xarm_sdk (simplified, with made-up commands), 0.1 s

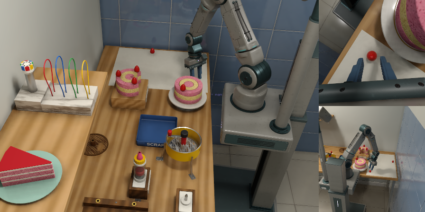R 316 -234 898, -17 18 -97, 72 69 1, 36. Base. Camera 295 1381 2095, 10 -74 -66, -99 -16 3
arm.set_servo_cartesian([315.5, -233.9, 897.6, 179.7, -14.3, 133.7])
arm.set_gripper_position(277)
base.move(0.0, 0.0, 0.0)

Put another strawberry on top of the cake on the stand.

arm.set_servo_cartesian([314.6, -233.5, 895.5, 179.7, -14.3, 133.7])
